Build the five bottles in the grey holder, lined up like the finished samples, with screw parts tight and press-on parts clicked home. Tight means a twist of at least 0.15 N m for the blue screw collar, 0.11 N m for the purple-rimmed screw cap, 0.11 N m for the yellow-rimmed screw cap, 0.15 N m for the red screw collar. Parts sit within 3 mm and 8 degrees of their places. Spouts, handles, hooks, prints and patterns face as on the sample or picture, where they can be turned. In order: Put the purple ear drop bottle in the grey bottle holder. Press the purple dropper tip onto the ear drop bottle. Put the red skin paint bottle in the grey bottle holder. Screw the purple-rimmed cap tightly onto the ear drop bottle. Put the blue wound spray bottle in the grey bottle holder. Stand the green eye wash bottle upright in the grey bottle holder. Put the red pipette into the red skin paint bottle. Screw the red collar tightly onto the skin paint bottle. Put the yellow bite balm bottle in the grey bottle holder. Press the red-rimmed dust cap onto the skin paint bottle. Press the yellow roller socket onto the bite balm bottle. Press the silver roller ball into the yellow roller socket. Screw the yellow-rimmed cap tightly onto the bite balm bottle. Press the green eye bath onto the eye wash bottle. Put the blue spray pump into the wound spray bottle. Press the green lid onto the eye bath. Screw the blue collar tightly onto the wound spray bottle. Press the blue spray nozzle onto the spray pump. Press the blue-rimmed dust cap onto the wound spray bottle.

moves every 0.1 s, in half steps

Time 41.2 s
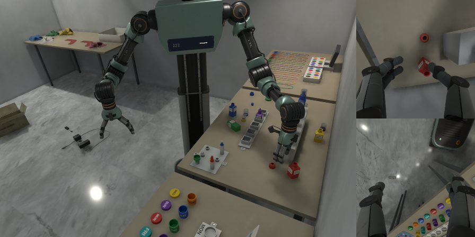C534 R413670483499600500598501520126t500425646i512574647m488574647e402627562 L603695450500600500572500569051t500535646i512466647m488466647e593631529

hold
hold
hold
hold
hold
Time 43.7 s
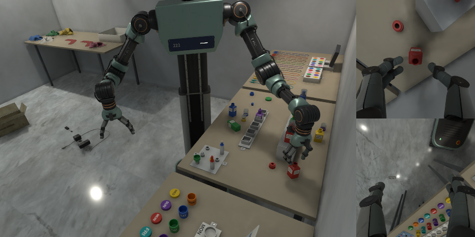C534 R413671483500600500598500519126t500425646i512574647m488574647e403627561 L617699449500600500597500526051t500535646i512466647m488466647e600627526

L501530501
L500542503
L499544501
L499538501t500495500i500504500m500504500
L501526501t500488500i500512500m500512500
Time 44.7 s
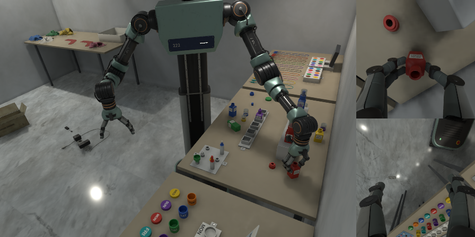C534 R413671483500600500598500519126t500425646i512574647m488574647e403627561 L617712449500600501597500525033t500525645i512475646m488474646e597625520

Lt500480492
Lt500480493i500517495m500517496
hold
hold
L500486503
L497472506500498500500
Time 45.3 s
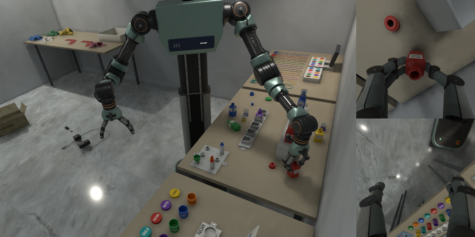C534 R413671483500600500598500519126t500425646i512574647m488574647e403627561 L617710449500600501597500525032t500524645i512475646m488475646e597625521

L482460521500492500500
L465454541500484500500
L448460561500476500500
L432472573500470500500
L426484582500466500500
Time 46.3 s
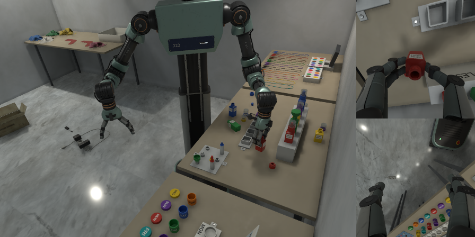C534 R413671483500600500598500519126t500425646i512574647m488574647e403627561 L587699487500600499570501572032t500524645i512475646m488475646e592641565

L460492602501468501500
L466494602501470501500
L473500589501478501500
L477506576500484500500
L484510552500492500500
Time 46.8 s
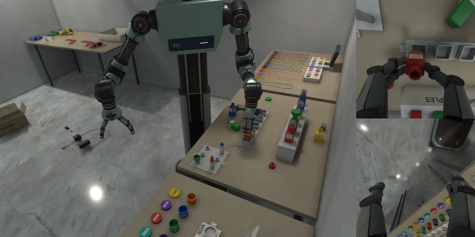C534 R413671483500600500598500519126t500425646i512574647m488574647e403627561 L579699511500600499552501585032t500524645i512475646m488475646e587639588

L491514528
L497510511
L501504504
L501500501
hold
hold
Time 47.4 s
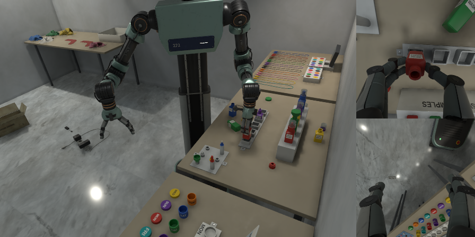C534 R413671483500600500598500519126t500425646i512574647m488574647e403627561 L578701513500600500552500585032t500524645i512475646m488475646e585638592

L500504503500498500500
L501510501
L501516501
L501518501
L501524501
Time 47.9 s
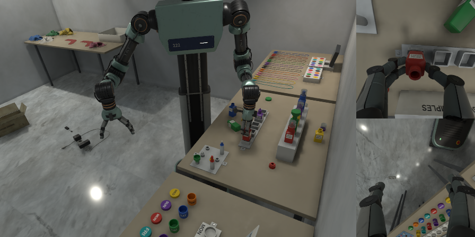C534 R413671483500600500598500519126t500425646i512574647m488574647e403627561 L578704513500600500552500586032t500524645i512475646m488475646e585638592

L501528501
L500524503
L500516503
L501506501497500500500
hold
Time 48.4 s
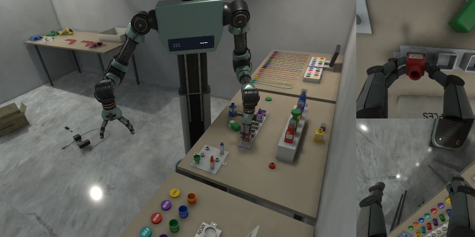C534 R413671483500600500598500519126t500425646i512574647m488574647e403627561 L578710512500600499552501586032t500524645i512475646m488475646e583638591

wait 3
Lt500485495i500512497m500513496
Lt500495499i500504499m500504499
Lt500501500i500499500m500499500
Lt500502500i500498500m500498500
Lt500503500i500497500m500497500
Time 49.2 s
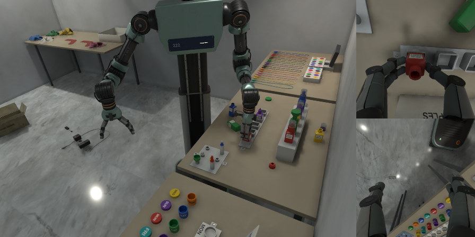C534 R413671483500600500598500519126t500425646i512574647m488574647e403627561 L578710513500600499552501586037t500527645i512473646m488473647e583638592

Lt500504500i500496500m500496500
Lt500506500i500495500m500495500
L499500501
hold
hold
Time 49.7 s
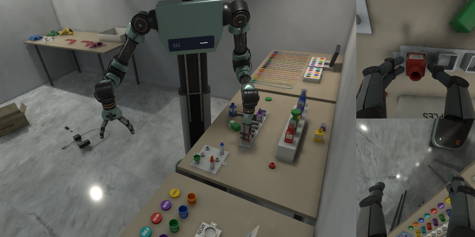C534 R413671483500600500598500519126t500425646i512574647m488574647e403627561 L578710513500600499552501586048t500533645i512468646m488468647e583638592

hold
hold
L501486501
L501470501t500496500i500504500m500504500
L501448501500498500500t500497500i500502500m500503500
L506432494500494500500t500490498i500508499m500508499
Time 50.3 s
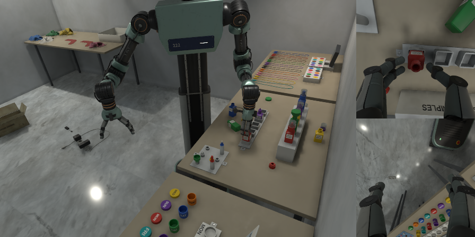C534 R413671483500600500598500519126t500425646i512574647m488574647e403627561 L578702512500600499551501586043t500530645i512470646m488470647e585638592

L518430468500488500500t500498500i500502500m500502500
L534434438500484500500t500491498i500508498m500508498
L547438422499484501500t500502501i500499500m500499500
L551442421499486501500i500499501
L555442422500488500500m500497501
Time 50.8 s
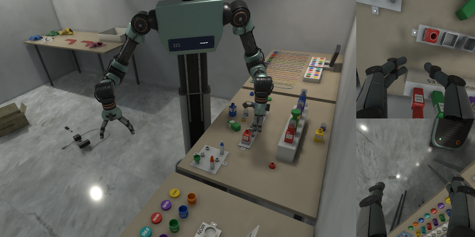C534 R413671483500600500598500519126t500425646i512574647m488574647e403627561 L588685495500600498539502592036t500527645i512473646m488474646e600637576

L557444427500488500500
L562444429499490501500
L569448431499490501500
L575454439499490499500
L584458445499490499500
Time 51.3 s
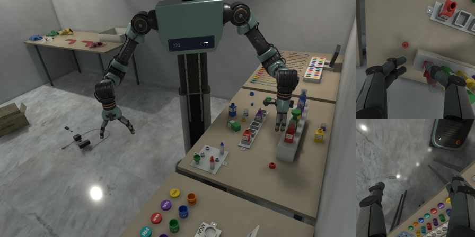C534 R413671483500600500598500519126t500425646i512574647m488574647e403627561 L607672476500600498530502596038t500528645i512473647m488473646e617629556

L593468458499490501500
L600478473497488500500
L603492496497488500500
L605506514497488500500
L602518534499490499500
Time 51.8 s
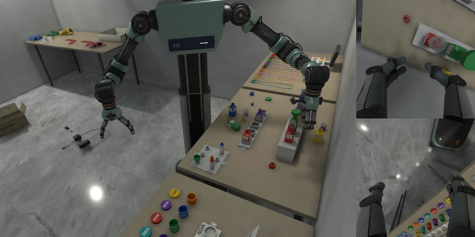C534 R413671483500600500598500519126t500425646i512574647m488574647e403627561 L631669472499600497520503598038t500528645i512473647m488473646e633613554

L596528548499490499500
L585536557499492501500
L579542562499492501500
L572544567500492500500
L569544572499492499500
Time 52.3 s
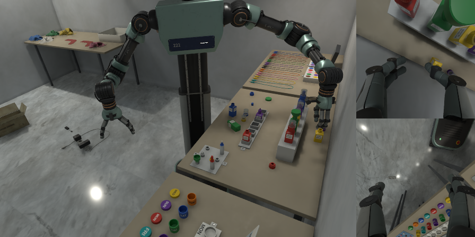C534 R413670483500600500598500519126t500425646i512574647m488574647e403627561 L656681489499600496511504599038t500528645i512473647m488473646e645595564

L565546574499492499500
L565548577500492500500
L561548575500492500500
L558550578500494500500
L558550578500494500500
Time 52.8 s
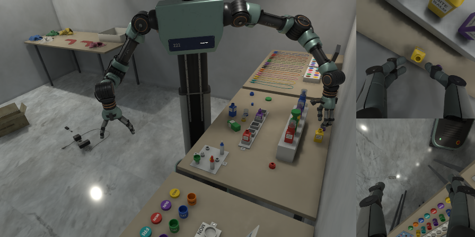C534 R413670483500600500598500519126t500425646i512574647m488574647e403627561 L674694509500600496504504600038t500528645i512473647m488473646e647588570

L558548578500492500500
L556546579499492499500
L554544576499492499500
L545536562500492500500
L538528550500492500500
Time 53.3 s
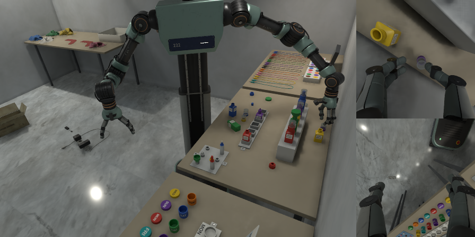C534 R413670483500600500598500519126t500425646i512574647m488574647e403627561 L688706528499600495497505600038t500528645i512473647m488473646e643598574

L524516533500494500500
L514510523500494500500
hold
hold
L499498501
hold
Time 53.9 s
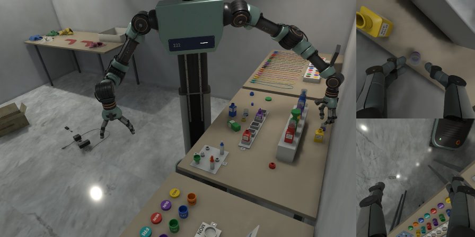C534 R413670483500600500598500519126t500425646i512574647m488574647e403627561 L691708532500600495494505600038t500528645i512473647m488473646e641601573

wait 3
L499496501
hold
L499496501
hold
hold
L499506501499500499500
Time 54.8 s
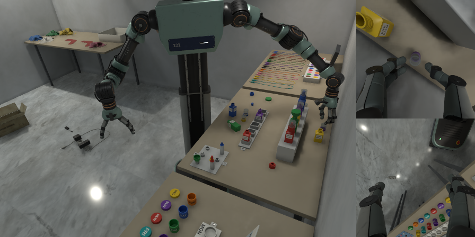C534 R413670483500600500598500519126t500425646i512574647m488574647e403627561 L691708531500600495494505600038t500528645i512473647m488473646e641601573

L499516501
L499528501499502499500
L500532503t500496500i500505500m500504500
L499530501t500488500i500513500m500512500
L499518501i500512500
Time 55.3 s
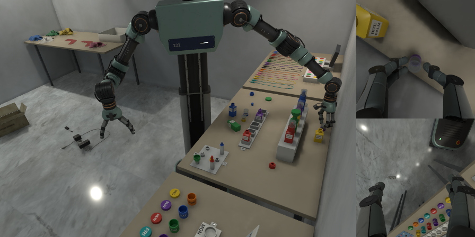C534 R413670483500600500598500519126t500425646i512574647m488574647e403627561 L691716531500600494494506600025t500521645i512480647m488479647e637609569

L499508501t500497499i500503499m500503499
Lt500491497i500507497m500507498
Lt500483492i500513494m500512495
Lt500480491i500516494m500516494
L499498501
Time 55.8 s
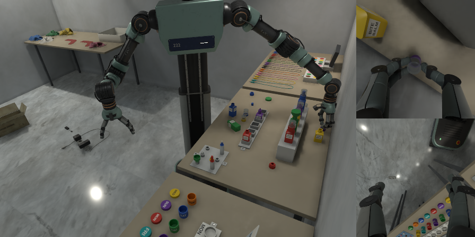C534 R413670483500600500598500519126t500425646i512574647m488574647e403627561 L691717531501600494494506600019t500518644i512482646m488481646e636610568

Li500516494
hold
hold
L499484501
L499468499
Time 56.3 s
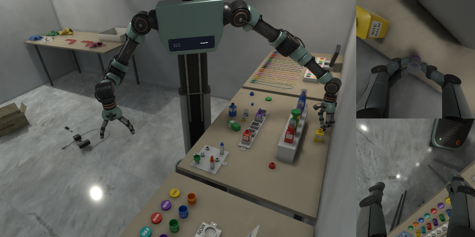C534 R413670483500600500598500519126t500425646i512574647m488574647e403627561 L691715531501600494494506600019t500518644i512482646m488482646e637609569

L490446484
L476432465
L459428445
L451434431
L446440424
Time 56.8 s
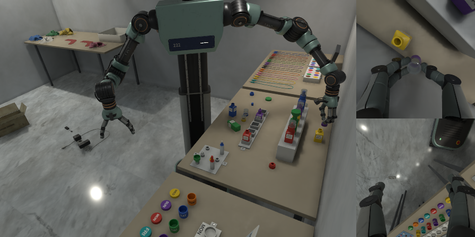C534 R413670483500600500598500519126t500425646i512574647m488574647e403627561 L682698517501600494495506600019t500518644i512482646m488482646e646591573

L445442416
L446446418
L446446418
L446448421
L445446419
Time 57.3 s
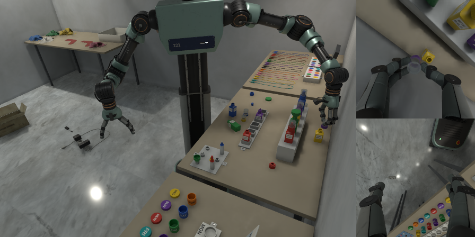C534 R413670483500600500598500519126t500425646i512574647m488574647e403627561 L668684495501600494494506600019t500518644i512482646m488482646e647588567

L444444421
L444440423
L442436428
L441432432
L439428442
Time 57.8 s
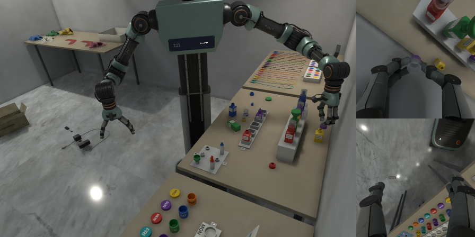C534 R413670483500600500598500519126t500425646i512574647m488574647e403627561 L653668475501600494494506600019t500518644i512482646m488482646e642599558

L442428453
L449434466
L458446477
L470462487
L483478494
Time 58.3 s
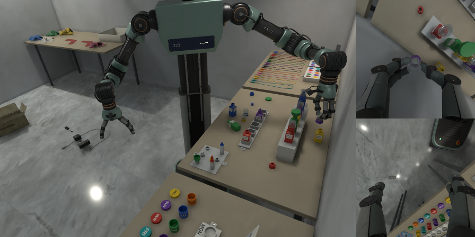C534 R413671483500600500598500519126t500425646i512574647m488574647e403627561 L642654467501600494494506600019t500518644i512482646m488482646e639604550

L492490500
hold
L500498503
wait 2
B495498500
B486494500
